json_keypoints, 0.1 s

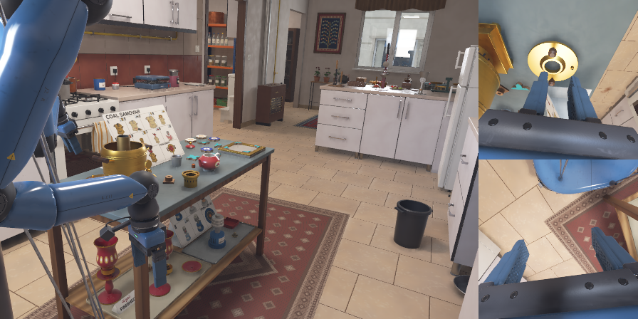R 209 -188 798, 5 0 -100, 0 100 0, 94. L 280 549 919, 35 8 -93, -22 98 0, 31. Base. Camera -145 -882 1330, 64 70 -30, 75 -66 5
{"right": {"points": [202.3, -187.5, 918.2, 208.5, -244.8, 798.5, 208.6, -130.8, 798.2]}, "left": {"points": [237.9, 539.4, 1031.5, 274.2, 574.2, 919.5, 285.5, 524.1, 919.4]}, "base": [0.0, 0.0, 0.000]}

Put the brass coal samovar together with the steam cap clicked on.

{"right": {"points": [202.4, -187.5, 918.2, 208.6, -244.9, 798.5, 208.7, -130.9, 798.1]}, "left": {"points": [243.8, 546.6, 1022.1, 285.3, 575.0, 910.1, 288.2, 523.7, 910.0]}, "base": [0.0, 0.1, 0.000]}
